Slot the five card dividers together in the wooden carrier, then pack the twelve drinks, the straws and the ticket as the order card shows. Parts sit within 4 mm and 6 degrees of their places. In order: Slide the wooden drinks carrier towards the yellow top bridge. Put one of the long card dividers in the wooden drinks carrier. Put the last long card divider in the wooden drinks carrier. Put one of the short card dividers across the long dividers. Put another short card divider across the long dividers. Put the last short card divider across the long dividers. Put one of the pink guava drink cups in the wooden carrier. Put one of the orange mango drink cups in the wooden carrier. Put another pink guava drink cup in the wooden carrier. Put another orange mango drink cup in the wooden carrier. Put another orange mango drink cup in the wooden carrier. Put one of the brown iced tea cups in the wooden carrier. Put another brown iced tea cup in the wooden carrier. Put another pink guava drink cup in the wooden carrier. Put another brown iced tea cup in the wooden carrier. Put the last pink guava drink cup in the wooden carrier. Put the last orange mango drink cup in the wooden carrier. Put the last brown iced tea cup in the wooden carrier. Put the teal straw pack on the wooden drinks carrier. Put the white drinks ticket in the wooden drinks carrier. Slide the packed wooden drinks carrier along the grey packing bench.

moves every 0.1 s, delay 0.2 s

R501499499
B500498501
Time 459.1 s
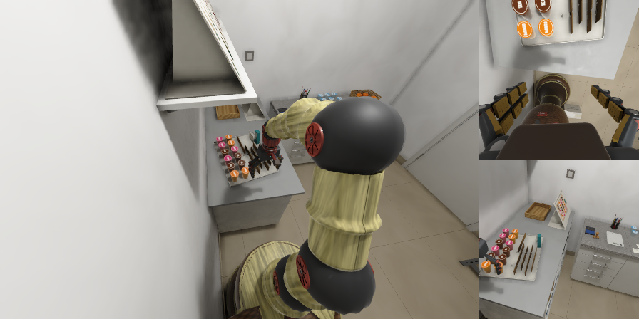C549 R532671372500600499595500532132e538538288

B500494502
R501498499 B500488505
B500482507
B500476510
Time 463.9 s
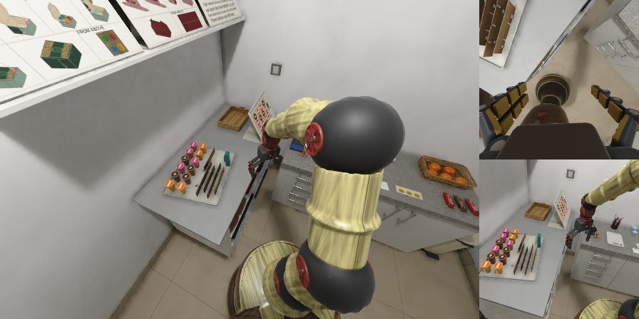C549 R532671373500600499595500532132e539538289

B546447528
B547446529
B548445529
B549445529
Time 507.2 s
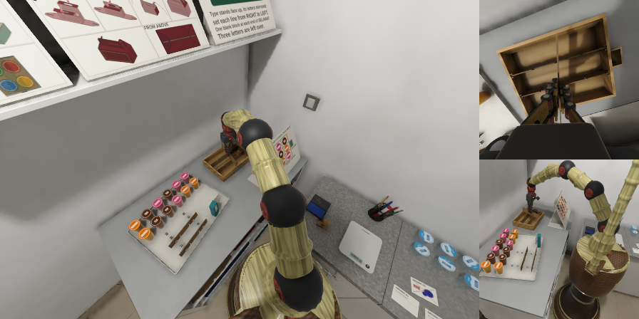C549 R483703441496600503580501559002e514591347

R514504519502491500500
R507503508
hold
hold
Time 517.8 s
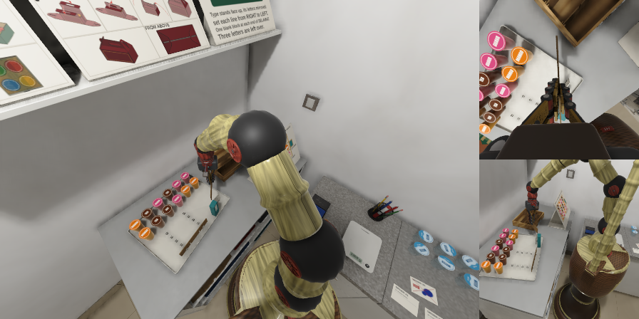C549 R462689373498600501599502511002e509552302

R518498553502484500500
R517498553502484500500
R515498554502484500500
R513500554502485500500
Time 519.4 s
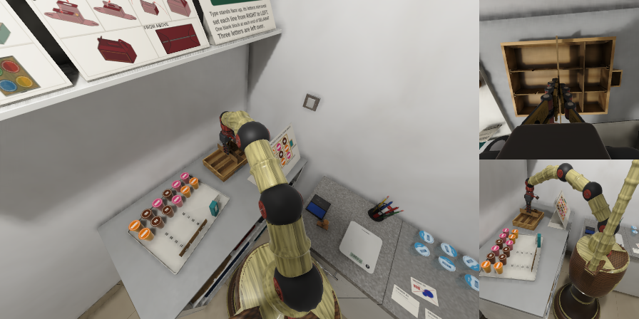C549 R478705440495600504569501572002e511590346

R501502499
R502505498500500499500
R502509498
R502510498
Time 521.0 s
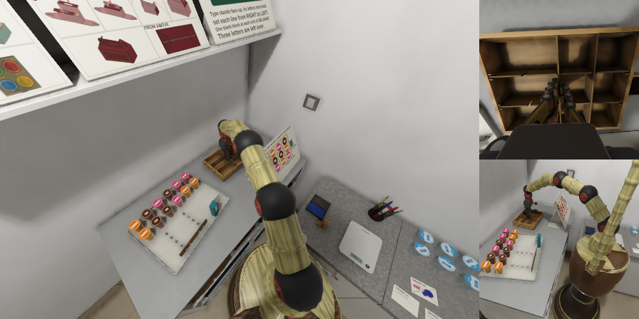C549 R478721440501600500569500572002e508602351

R502500499500500500510
R502500499500500500509e497507507
Re497507507
hold
hold
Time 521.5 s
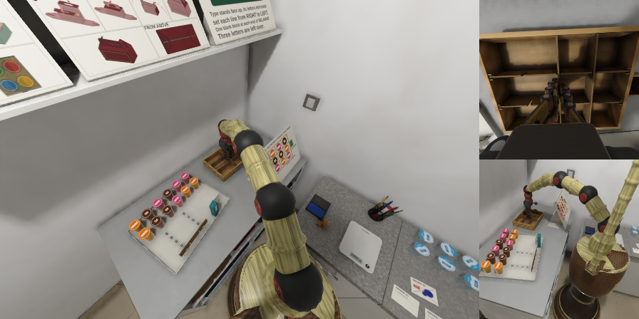C549 R478721440501600500569500572003e508602351

hold
hold
hold
hold
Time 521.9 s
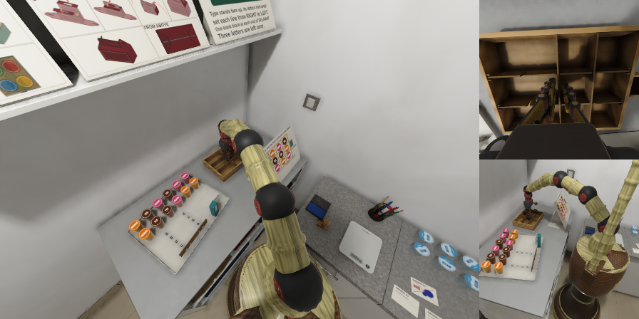C549 R478721440501600500569500572015e508602351

R501490499
R501480498
R499465493500501500500
R498457486500503500500
R495454476500507500500
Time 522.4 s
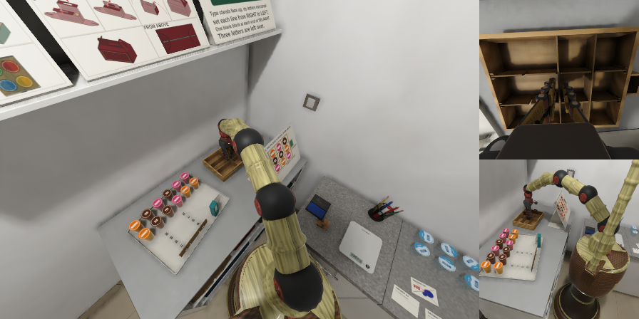C549 R478718440501600500569500572015e508600350

R492458466500510500500
R489468456499513500500
R487479450499514500500
R486490446499515500500
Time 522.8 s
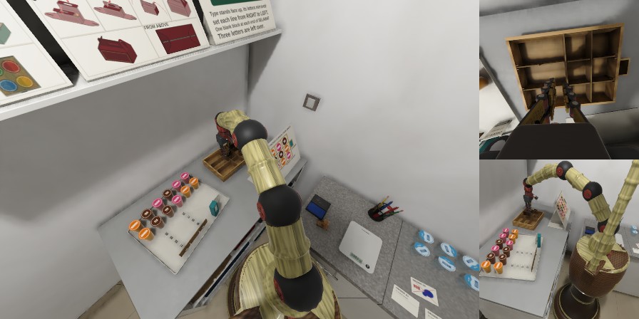C549 R475700429501600501576499564015e508580338

R485497445499516500500
R486502445499516500500
R486504445499516500500
R486504445499516501500
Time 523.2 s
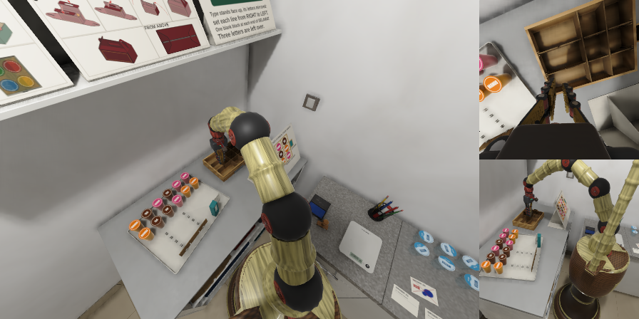C549 R469696408501600500589499546015e507568325

R486504445499516501500
R487504445499516501500
R487505445499516500500
R486505445499515500500
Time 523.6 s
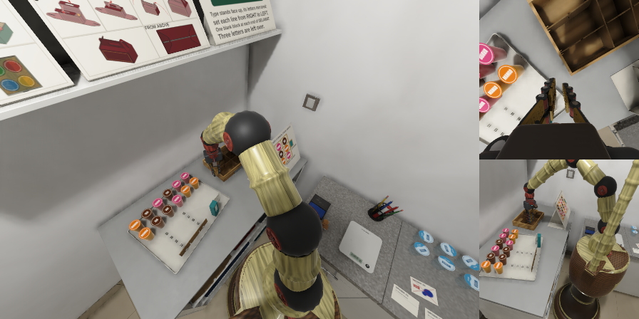C549 R463699386501600500597499525015e505560314

R485505445499515500500
R486504445499516501500
R487504446499516501500
R487504446499516501500
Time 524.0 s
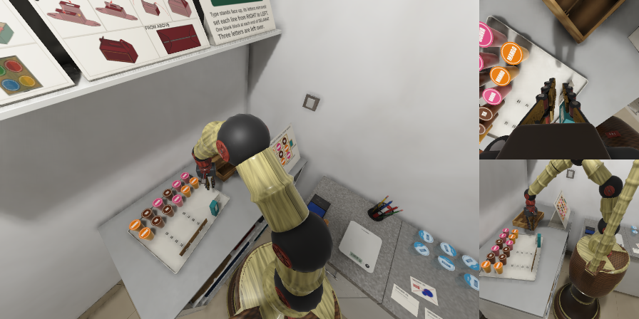C549 R457701363501600500600499502015e502556303

R486505445499516501500
R485505445499516501500
R486506446499515500500
R486507446499515501500
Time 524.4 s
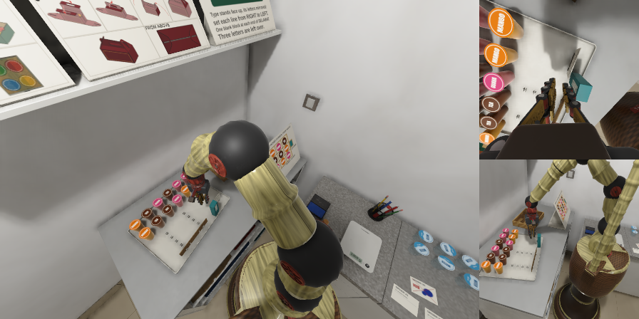C549 R451704341500600500598500479015e500553293

R487509446499515501500
R487512450499515501500
R488514456499513501500
R492516469499509501500
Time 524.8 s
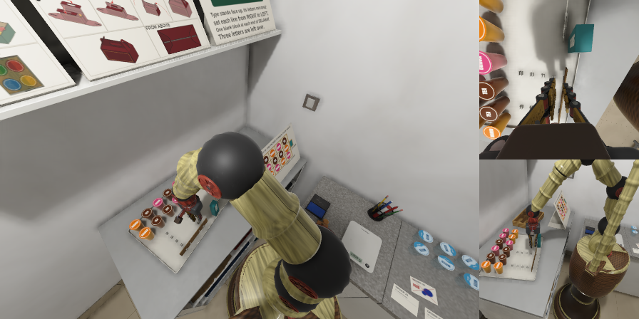C549 R446707322500600501592500461015e497552286

R497514482499505500500
R499508493
hold
R501499500500500501500
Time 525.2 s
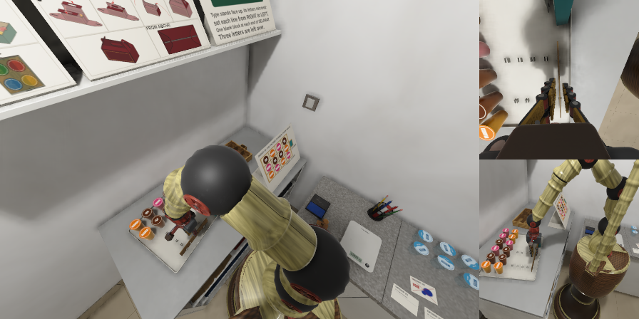C549 R442714309501600500586500448015e492555282

hold
hold
R501502500
R501507500
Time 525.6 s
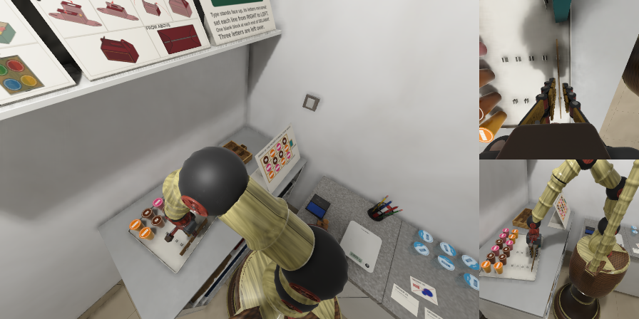C549 R442715308500600500585500448015e491555282

R502511499
R502512499
R501511499
R501509500e489507507
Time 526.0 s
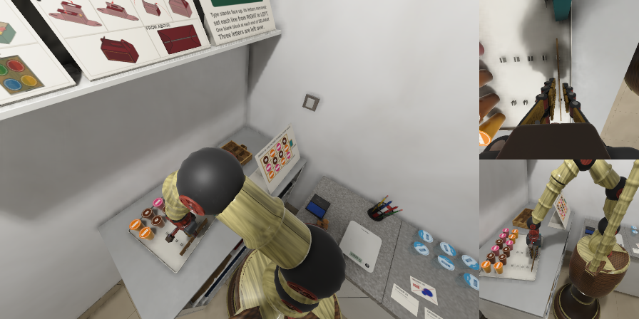C549 R442718308500600500585500448015e490557283

R501505500
hold
hold
R502498499500500501485
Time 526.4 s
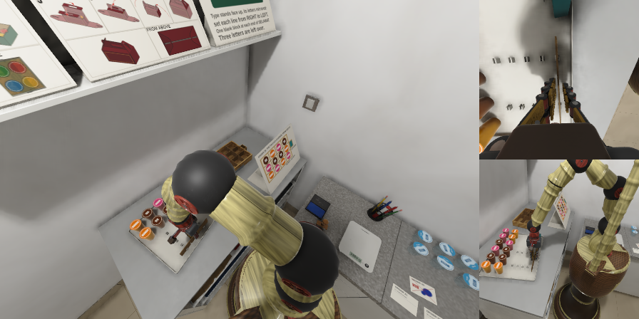C549 R442723308500600500585500448015e486561285

hold
hold
hold
hold
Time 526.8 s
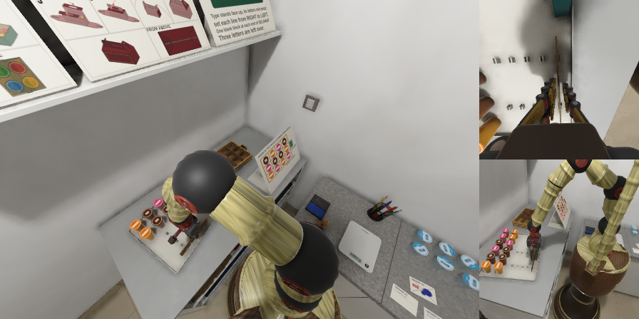C549 R442723308500600500585500448014e486560285

R501498499
hold
hold
hold
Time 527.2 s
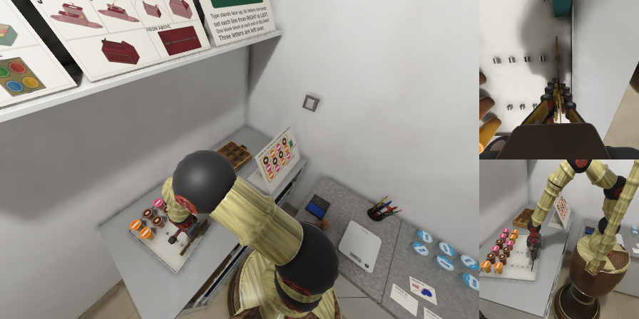C549 R442723308500600500585500448002e487560285

hold
R501494499
R501489499
R501486500
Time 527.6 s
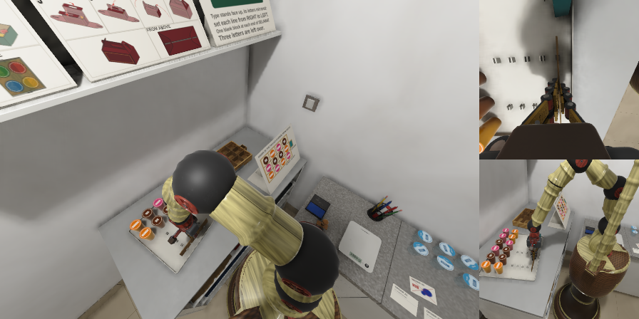C549 R442723308500600500586500448002e487560285

R502484500
R502476501500499499500
R503466504500498499500
R507456510500496500500
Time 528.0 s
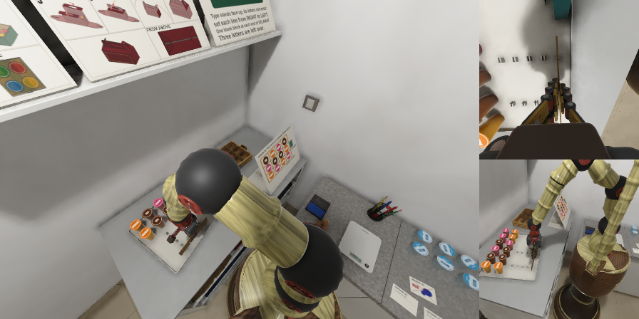C549 R442717308499600500586501448002e491556283

R510452518500494500500
R515455528500491500500
R519463537500488500500
R522474544501485500500
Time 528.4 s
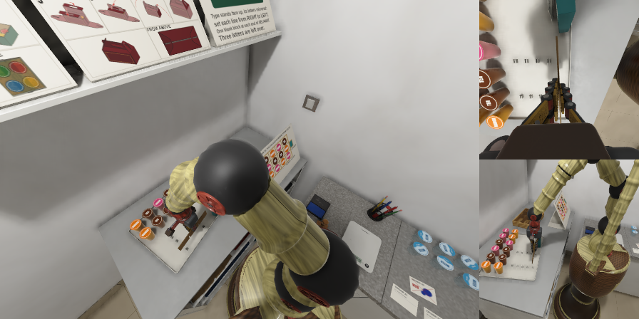C549 R444702313499600500588501453002e500549280

R524483549502483500500
R525492550502483499500
R525495551502483499500
R523498552502482500500
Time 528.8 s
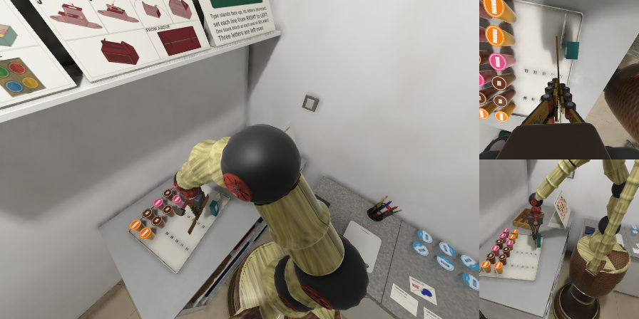C549 R452691330498600500596502471002e509545283

R522498553502482500500
R520499554502482500500
R517499555503482500500
R514499555503482500500
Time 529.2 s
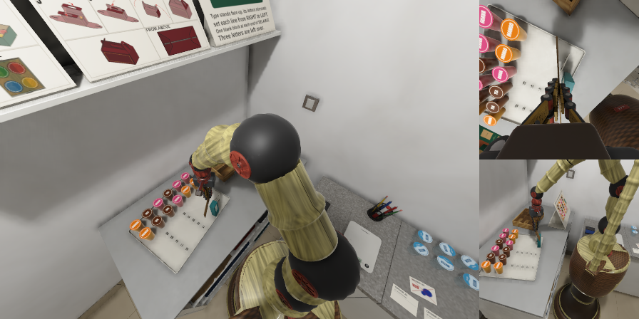C549 R462690353497600501600503499002e511548295

R512499555503482500500
R509499556503482500500
R507499556502482500500
R504498557503483500500
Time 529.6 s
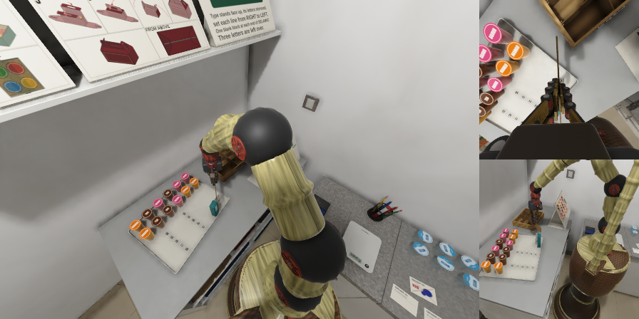C549 R466690376496600502597503524002e511553307

R502499556503483500500
R501501555503483501500
R500503555503483501500
R500508555503483500500
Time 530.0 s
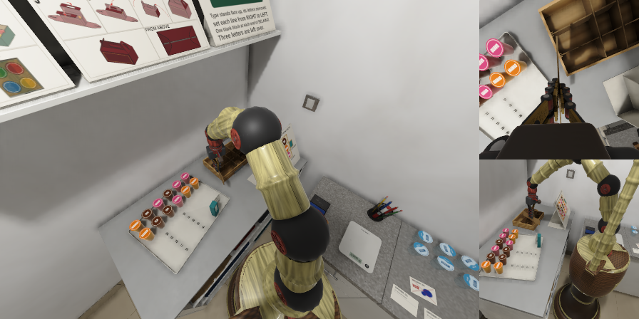C549 R467690399495600503588503547002e509562320

R499515552503484500500
R499524544502486500500
R500530533502489501500
R501528519502494501500
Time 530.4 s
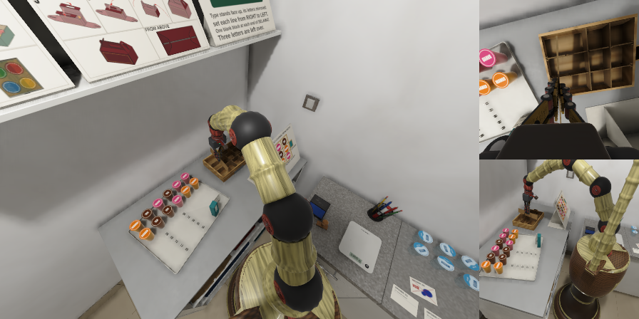C549 R467694418495600503576502564002e508572331

R501521508
R501510501502499500500
R501503498
hold
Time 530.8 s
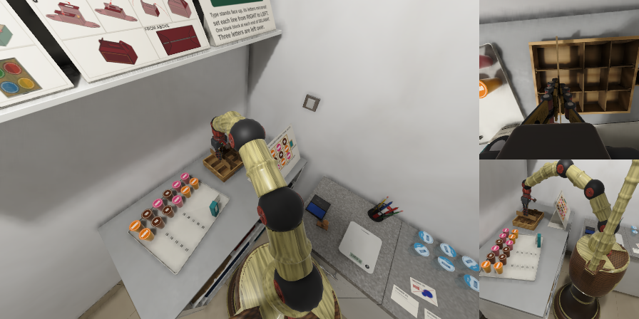C549 R466705427493600504569502572002e506583338

hold
hold
hold
R502502499
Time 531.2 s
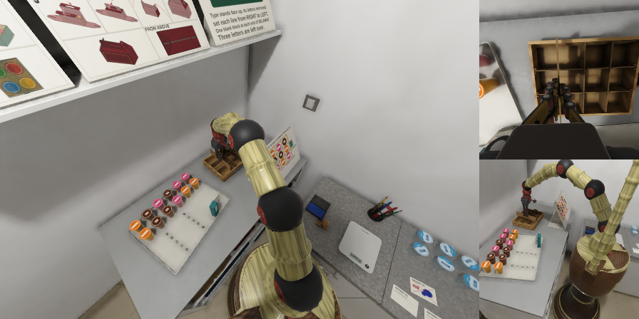C549 R466707428494600505569501573002e506583339

R502506499
R503509498
R502509499
R502509498
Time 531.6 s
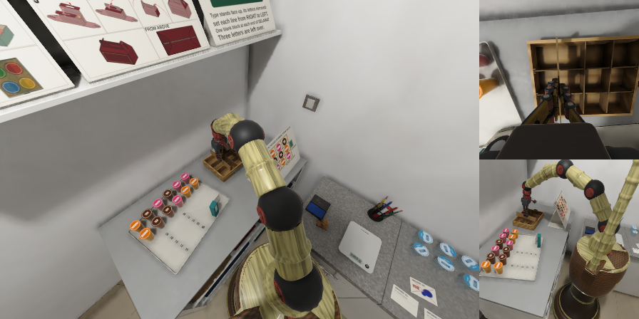C549 R466708427494600505569501572002e506584340

R502509498500500500500
R501511499498500499500
R500513500497500497500
R500518500497500497500
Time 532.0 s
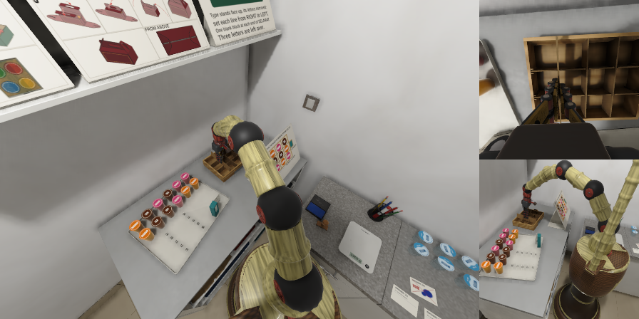C549 R467713427494600505569501572002e505588341

R500519500498500497500
R501514500
R501509500
R501504499500500500500
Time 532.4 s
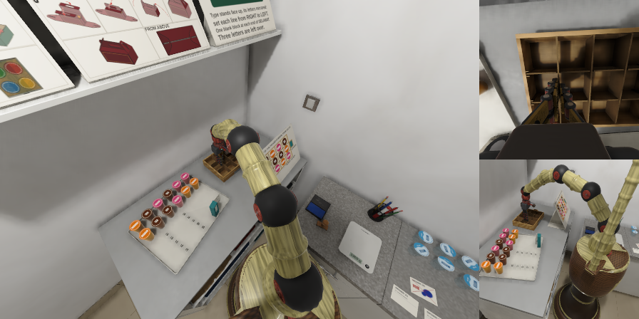C549 R466720427498600500569501572002e503594344

hold
hold
R502502499501500501510
R502502499501500501509
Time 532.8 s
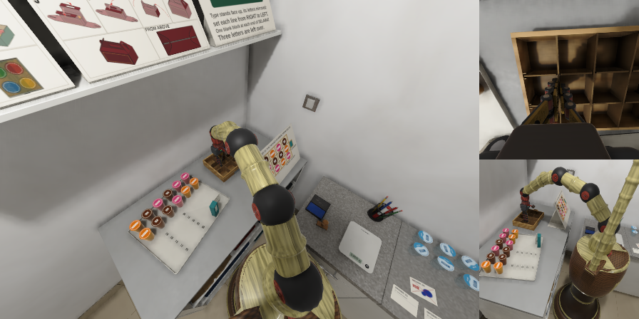C549 R466722428500600499569501572002e502596346

hold
hold
R501502498
hold
hold
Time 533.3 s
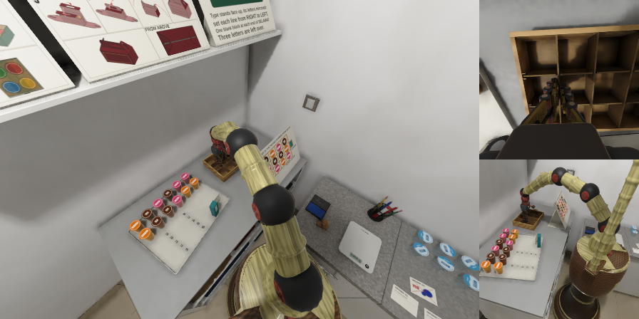C549 R466724428499600500569501572014e502597345

hold
hold
hold
R501491500500500500540
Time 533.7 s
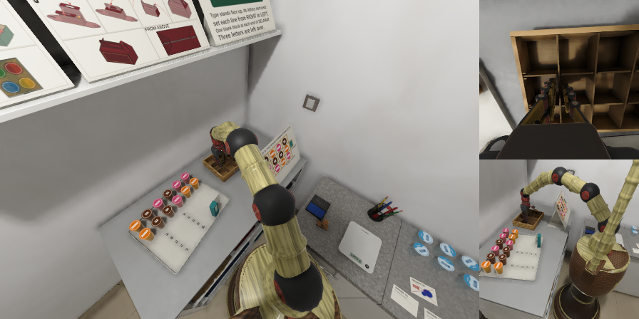C549 R466723427499600500569501572015e502596345

R501482499500500500540
R498468497500501500540
R494460493500503500540
R484455490500507500540
R475458484499511500540
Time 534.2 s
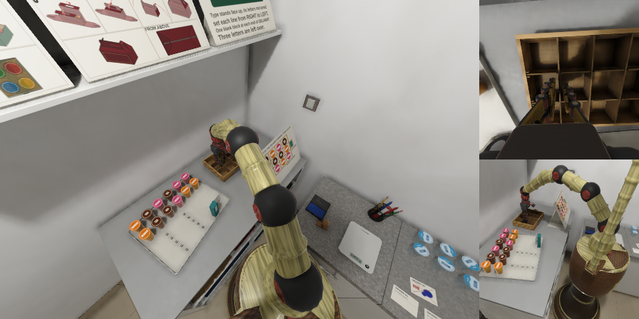C549 R466717427499600500569501572016e503592343

R466469479499514500536
R461480476499516500500
R458492474499518500500
R457499474500518500500
